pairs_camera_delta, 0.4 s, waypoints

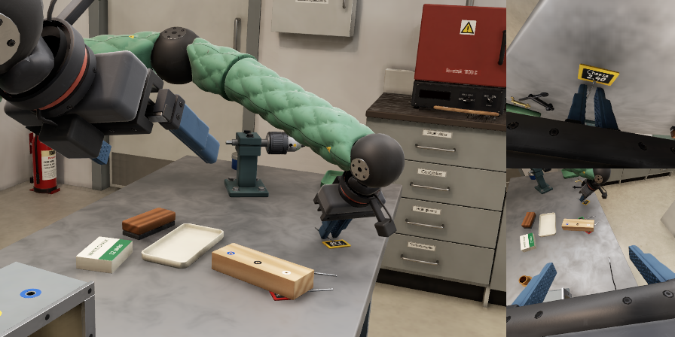R -94 -18 534, 40 40 83, 90 0 -43, 110. L 144 117 1091, -26 62 74, -93 5 -37, 13. Camera 410, 5 -96 -26

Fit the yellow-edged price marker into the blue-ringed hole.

R: position x=-1 y=-1 z=+0 | L: position x=-1 y=+5 z=+1 rotation rx=+0.0 ry=+0.2 rz=+0.1
